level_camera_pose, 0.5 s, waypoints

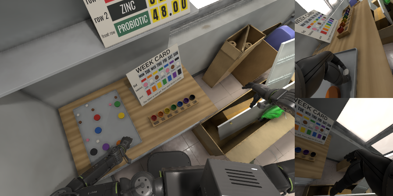R 473 637 272, 0 100 0, -6 0 100, 81, tips 13 -10 103, 18 89 104, 3 90 105, -11 90 102, -24 88 86. L -144 994 86, 0 100 0, -40 0 -92, 8, tips 12 -25 104, 13 -53 105, 5 -37 56, -8 -34 51, -18 -33 46. Base. Camera 1009, -2 92 39, 100 3 0
R618659318500600500494500600081t500500500i500500500m500500500r500500500l500500500 L464748272500600500460500408008t500500500i500500500m500500500r500500500l500500500 B500500500

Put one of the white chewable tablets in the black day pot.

L466742275500600500460500408000t501490497i502509497m500499496r500499497l500498497
